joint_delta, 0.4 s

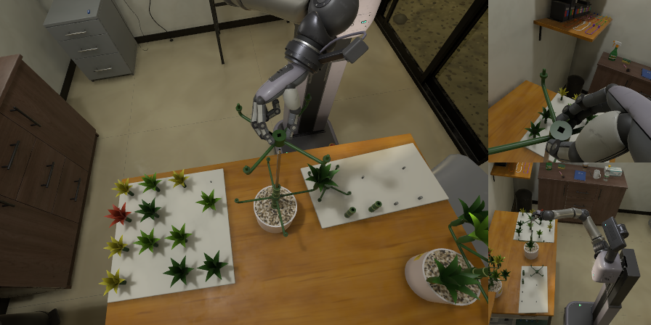R joints 133 52 64 85 64 91 -54, 593 -349 453, 59 -1 -81, 0 -100 1, 18, tips 13 22 104, 20 52 105, 6 54 106, -8 36 47. Torso joints 843. Base. Camera 827 -409 807, -48 -1 -88, 13 99 -9

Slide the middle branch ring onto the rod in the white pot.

R485486496482499486500485t501509498i499496499m500495498r500500500
